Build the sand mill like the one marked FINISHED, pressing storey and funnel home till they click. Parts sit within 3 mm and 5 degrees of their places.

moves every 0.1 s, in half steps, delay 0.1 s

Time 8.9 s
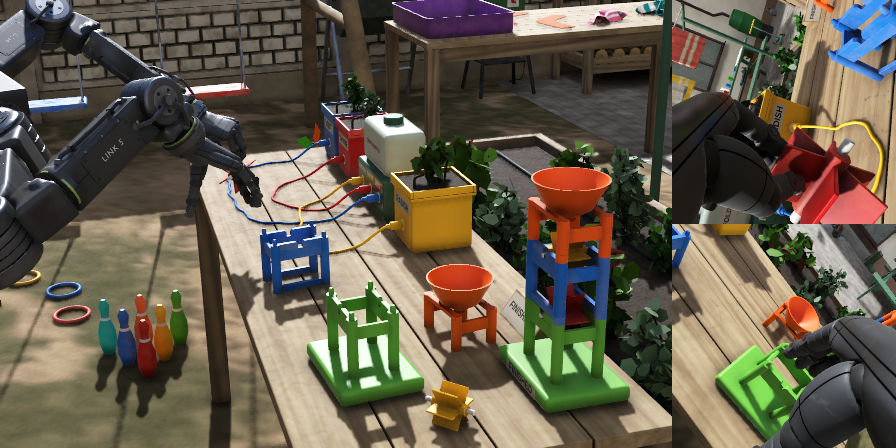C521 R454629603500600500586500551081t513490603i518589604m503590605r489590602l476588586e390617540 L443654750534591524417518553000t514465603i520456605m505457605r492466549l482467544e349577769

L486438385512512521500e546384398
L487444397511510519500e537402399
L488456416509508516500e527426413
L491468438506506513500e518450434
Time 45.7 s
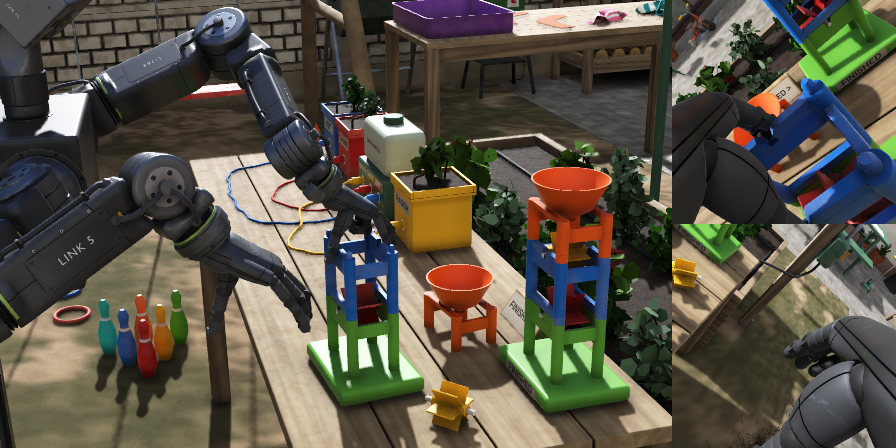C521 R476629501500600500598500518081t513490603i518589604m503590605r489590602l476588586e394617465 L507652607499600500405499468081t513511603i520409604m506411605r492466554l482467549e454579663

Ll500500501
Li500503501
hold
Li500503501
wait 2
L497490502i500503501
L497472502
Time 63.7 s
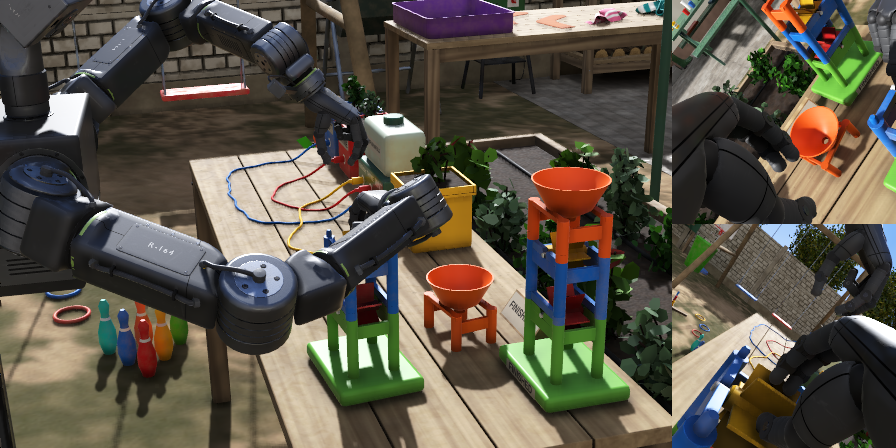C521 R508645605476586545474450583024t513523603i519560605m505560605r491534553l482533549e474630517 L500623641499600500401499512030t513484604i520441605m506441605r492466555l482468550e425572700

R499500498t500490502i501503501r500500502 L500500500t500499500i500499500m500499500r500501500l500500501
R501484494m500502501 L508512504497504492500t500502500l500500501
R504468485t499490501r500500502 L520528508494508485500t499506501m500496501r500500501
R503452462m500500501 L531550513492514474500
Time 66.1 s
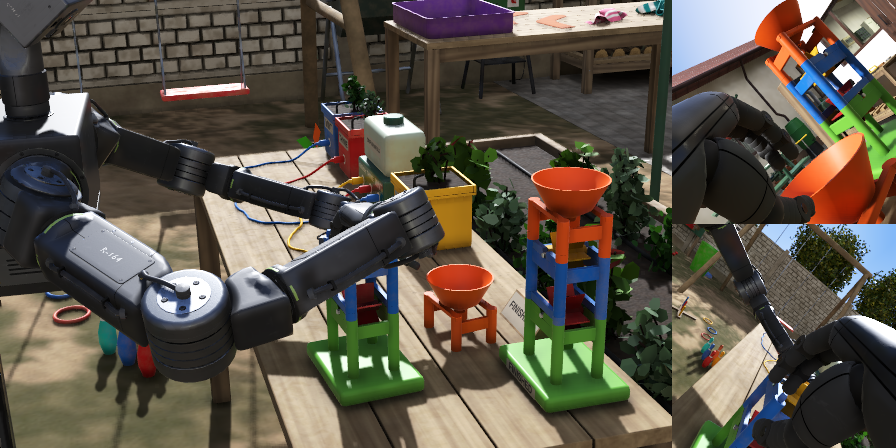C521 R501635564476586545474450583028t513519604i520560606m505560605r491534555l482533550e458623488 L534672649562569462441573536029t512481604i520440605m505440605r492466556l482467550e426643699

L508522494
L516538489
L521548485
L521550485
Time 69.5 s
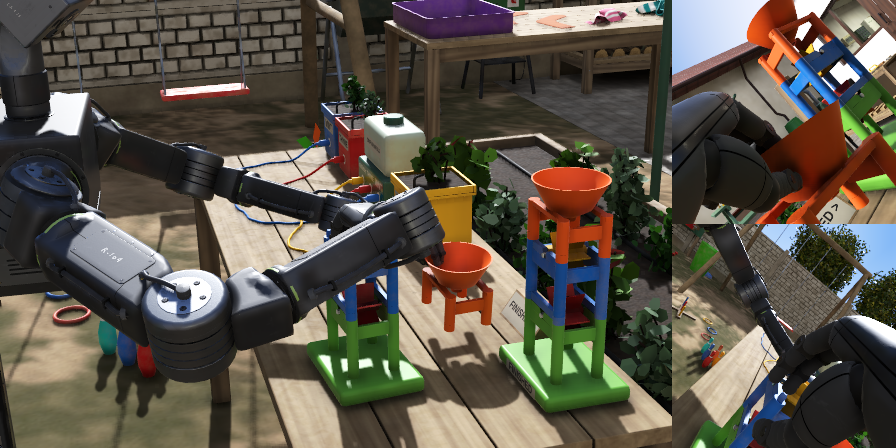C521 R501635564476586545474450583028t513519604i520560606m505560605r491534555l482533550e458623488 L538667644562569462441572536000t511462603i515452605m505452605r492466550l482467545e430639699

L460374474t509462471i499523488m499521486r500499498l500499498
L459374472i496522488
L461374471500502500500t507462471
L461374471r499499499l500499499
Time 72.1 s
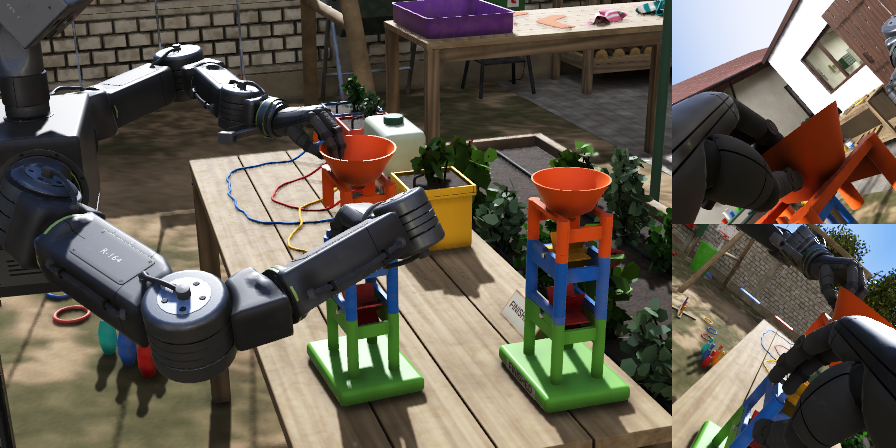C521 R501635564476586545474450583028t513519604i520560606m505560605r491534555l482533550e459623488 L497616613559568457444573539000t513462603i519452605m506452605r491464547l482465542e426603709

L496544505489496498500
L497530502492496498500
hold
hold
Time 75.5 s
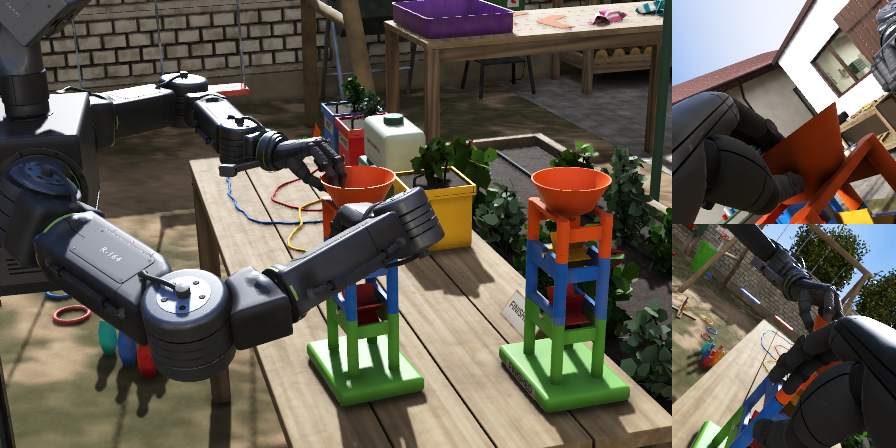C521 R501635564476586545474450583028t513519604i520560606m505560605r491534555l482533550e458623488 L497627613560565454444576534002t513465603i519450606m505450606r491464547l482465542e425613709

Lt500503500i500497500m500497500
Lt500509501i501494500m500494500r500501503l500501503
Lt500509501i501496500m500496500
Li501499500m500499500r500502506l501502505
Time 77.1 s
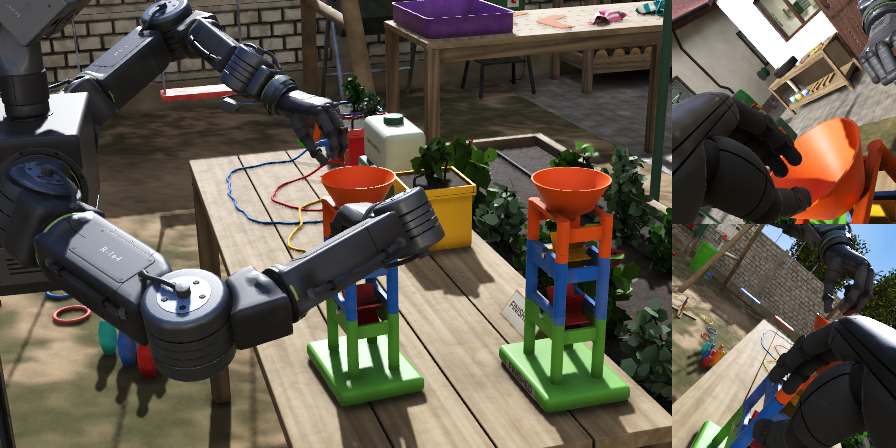C521 R501635564476586545474450583028t513519604i520560606m505560605r491534555l482533550e458623488 L498614613532591475425540552016t512475605i520447605m505447605r492466555l482467549e427571697

L547490463529500536500
L538516467524500532500e558480419
L527552472517502525500e553502436
L515578483510502515500
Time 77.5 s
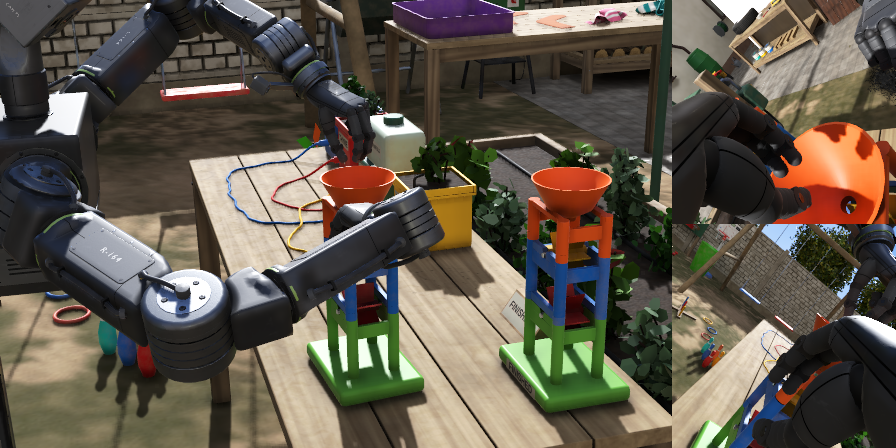C521 R501635564476586545474450583028t513519604i520560606m505560605r491534555l482533550e458623488 L506614607513599491419516557016t512475605i520447605m505447605r492466555l482467550e436565683

L505584494
L500572500
L496554501
L496538501
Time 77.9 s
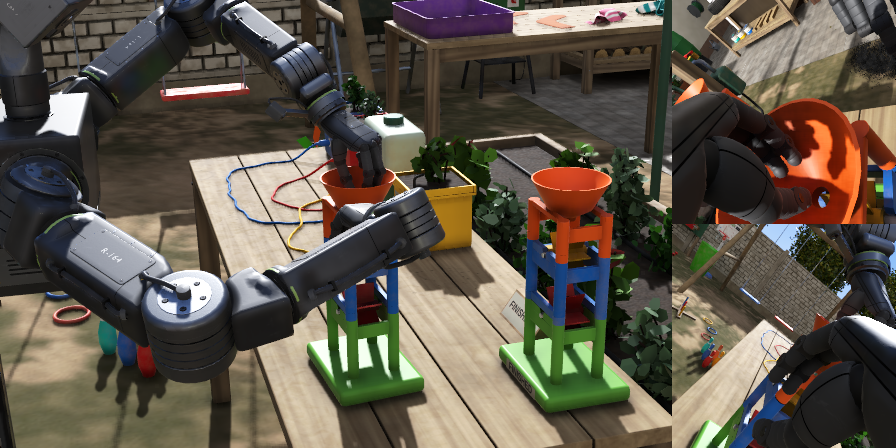C521 R501635564476586545474450583028t513519604i520560606m505560605r491534555l482533550e458623488 L507627606508599494419510558016t512475605i520447605m505447605r492466555l482467550e441568681

L496528501
L497522502
L497526502m500499500
L497532502e510506493
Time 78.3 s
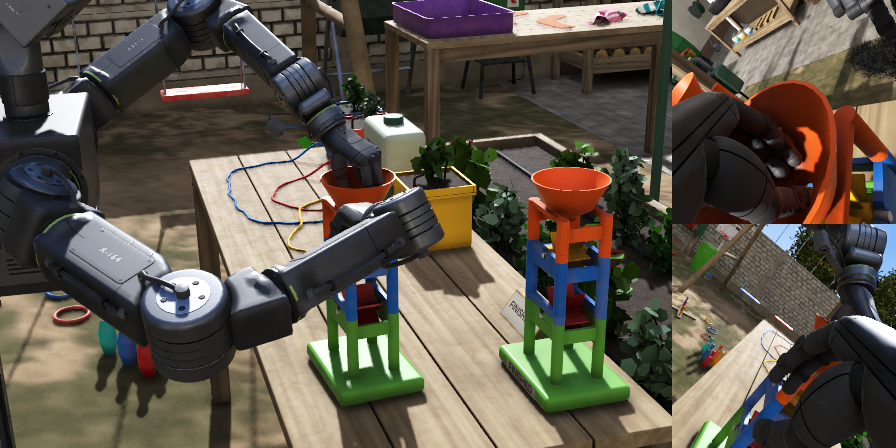C521 R501635564476586545474450583028t513519604i520560606m505560605r491534555l482533550e458623488 L507631606509599493419511558014t512473604i520447605m505447605r492466555l482467550e441569681

L498538504t500503500
L497538502t500504500i501498501
L497538502i501498502m501498501
Lt501505501m501497501
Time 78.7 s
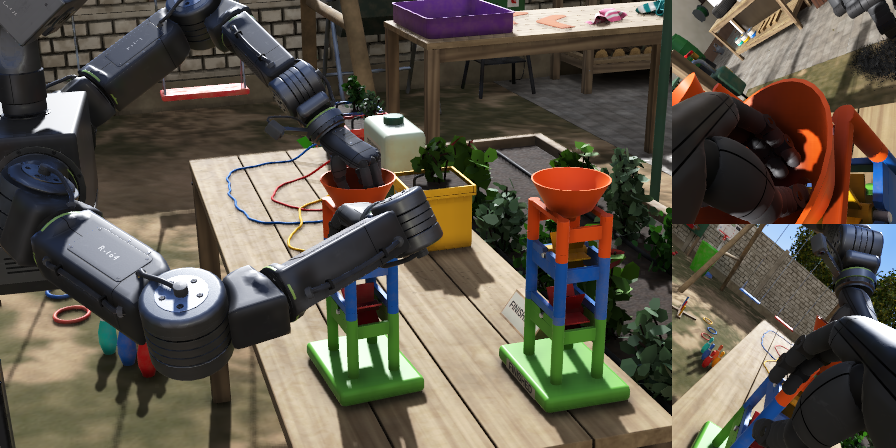C521 R501635564476586545474450583028t513519604i520560606m505560605r491534555l482533550e459623489 L507631606511599492419513557012t512472604i519447604m505448604r492466555l482467550e442569681

Lt501501501i501496502m500499501
Lt501494499i500499501m500502500r500500499l500500499
Lt502488496i500503500m499505498r500500497l500500498
Lt500504501i501498502m500497501r500501500l500500499
Li501498503r500500501l500500501
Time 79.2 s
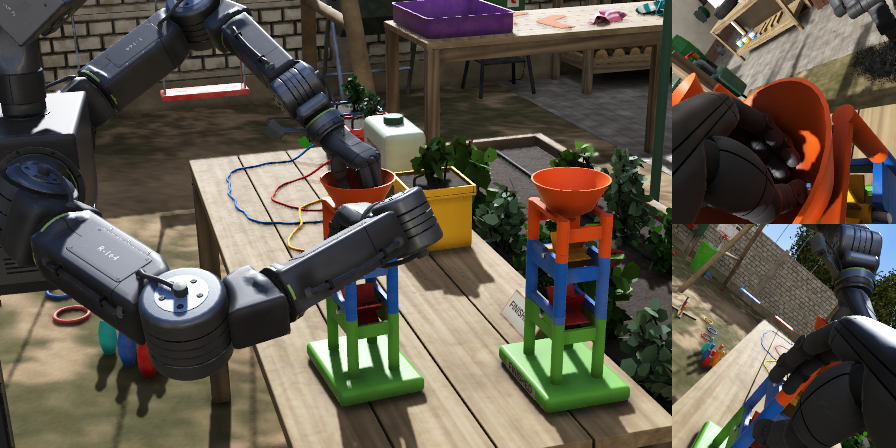C521 R501635564476586545474450583028t513519604i520560606m505560605r491534555l482533550e459623489 L507632606511599492419514557003t514465602i519449602m505451603r492466554l482467549e442569681

L495530503t499514503i501492504m501489503
L497518502t500515501i501484504m500481502
L497504502t500520501i502480503m500478502
L498486501t500522501i502478502m500477501
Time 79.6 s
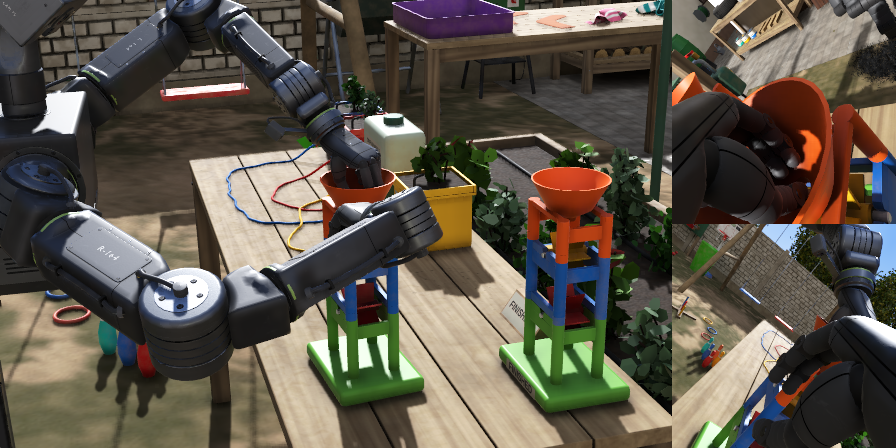C521 R501635565476586545474450583028t513519604i520560606m505560605r491534555l482533550e459623489 L507631606510599492419513557013t513472603i519447604m505446604r492466555l482467550e441569681

L502462499t500525501i502477502m500478501
L502428499t500527501i502479500m500479500
L492404503t501521500i501487499e475470503
L465396519t501500500i500496499m500496500
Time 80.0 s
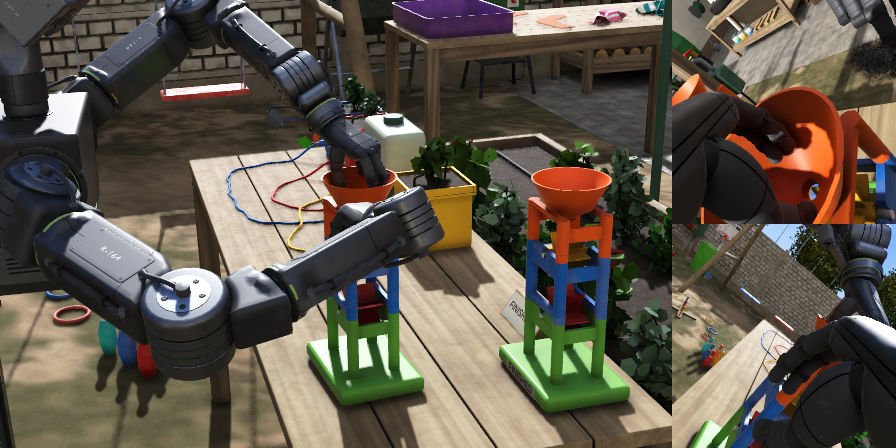C521 R501635565476586545474450583028t513519604i520560606m505560605r491534555l482533550e459623488 L507624606509599494419511558056t513494604i521426606m506427604r492466555l482467550e439566681

L435410540t501472497i498514500m499516499r500500499l501500498
L410436560t503454489i498526498m499527496r500500497
L398458571t499503501i500501500m500500501r500500501l501500500
L400474569t499515503i501497500m501495502l500500501
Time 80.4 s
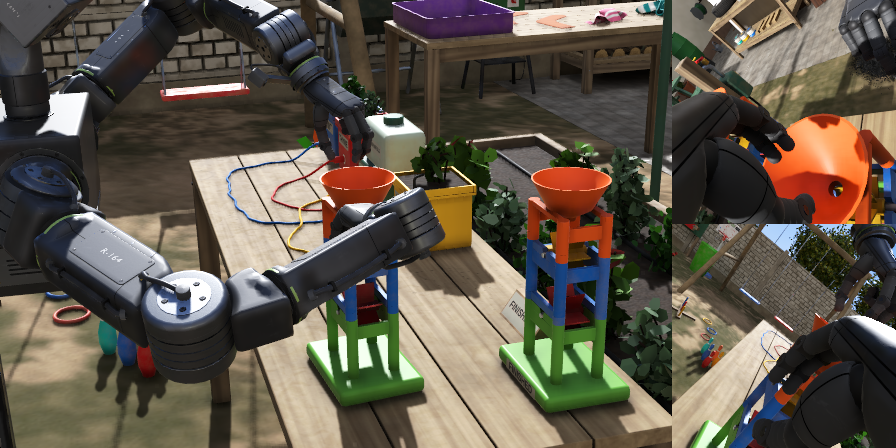C521 R501635564476586545474450583028t513519604i520560606m505560605r491534555l482533550e458623488 L497610613509599494419511558012t514466599i519441605m505442602r492466554l482467548e427563691

L410482563t498519504i501496500m501495502r500500502e421508565
L425486550t500507500i500501500m500501500
L445490536
L466494521m500499500
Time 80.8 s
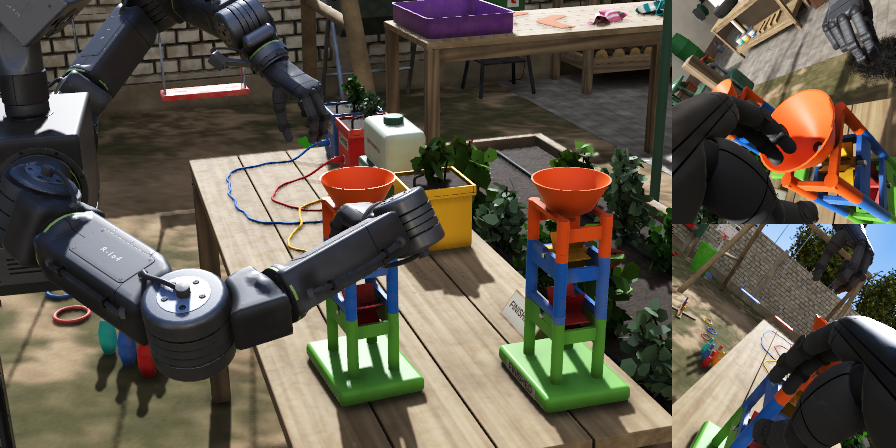C521 R501635564476586545474450583028t513519604i520560606m505560605r491534555l482533550e458623488 L483607622509599494419511558039t513486604i520435605m505435605r492466556l482467550e415564701

hold
hold
hold
hold
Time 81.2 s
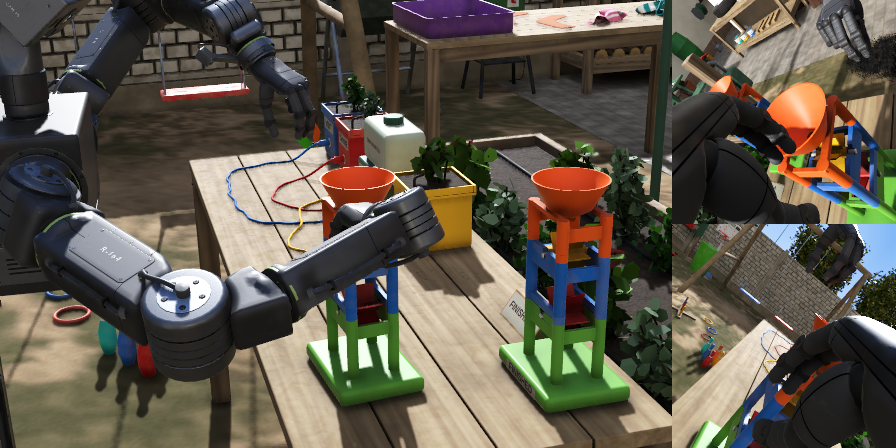C521 R501635564476586545474450583028t513519604i520560606m505560605r491534555l482533550e459623488 L480607624508599494419510558040t513487604i520435605m506434605r492466556l482467550e414565702

hold
hold
hold
hold
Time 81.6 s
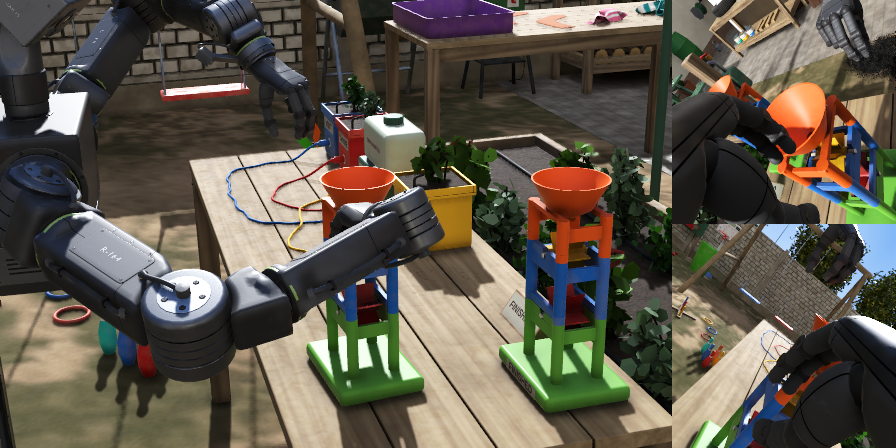C521 R501635564476586545474450583028t513519604i520560606m505560605r491534555l482533550e458623488 L480607624508599494419510558040t513487604i520435605m506434605r492466556l482467550e414565702

hold
hold
hold
hold
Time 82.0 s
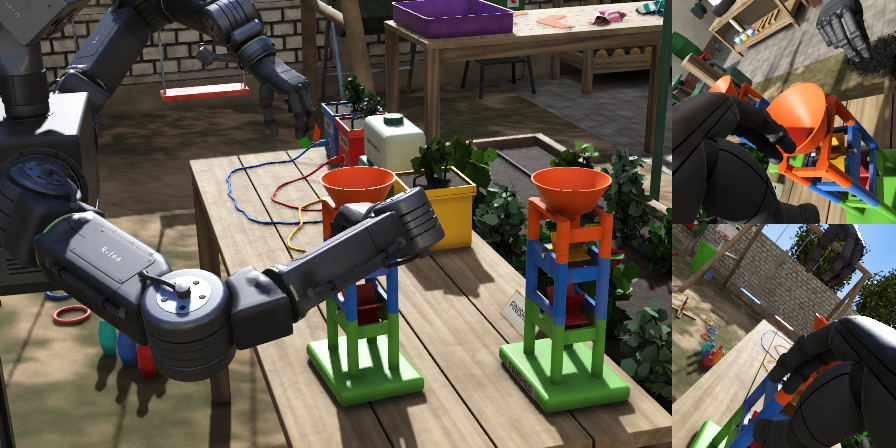C521 R501635564476586545474450583028t513519604i520560606m505560605r491534555l482533550e458623488 L480607624508599494419510558040t513487604i520435605m506434605r492466556l482467550e414565702

done
